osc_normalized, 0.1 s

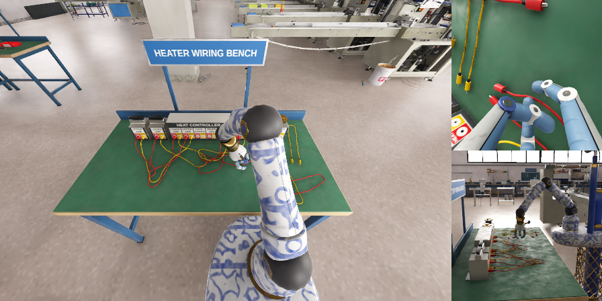R 509 41 39, -2 -48 -88, 2 88 -48, 29, tips 0 28 102, 16 9 147, -16 12 148. Base. Head 0 49. Camera 17 151 711, 66 0 -75, 0 -100 0

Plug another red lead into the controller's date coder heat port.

[0.078, -0.014, 0.016, -0.012, 0.001, -0.056, 0.64, 0.000, 0.000, 0.000, 0.000, 0.000, 0.000, 0.000, 0.000, 0.000, 0.000, 0.000, 0.000, 0.000, 0.000]
